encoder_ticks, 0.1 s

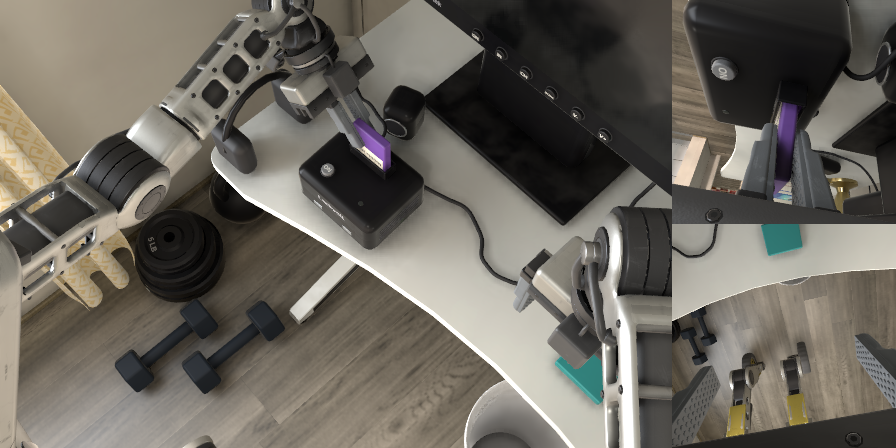R joints 113 31 -99 75 -72 98 -136, 514 -174 331, 0 0 -100, 0 -100 0, 110. L joints 60 14 -3 40 -132 102 91, 602 220 134, 5 -60 -80, 100 6 2, 12. Torso joints 415. Camera 266 -194 977, 24 36 -90, 75 -66 -6
3332,2397,923,2899,1230,3164,499,110,2733,2212,2015,2505,541,3203,3085,12,415

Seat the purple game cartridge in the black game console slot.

3332,2396,923,2897,1230,3164,498,110,2732,2212,2015,2502,540,3200,3083,0,415
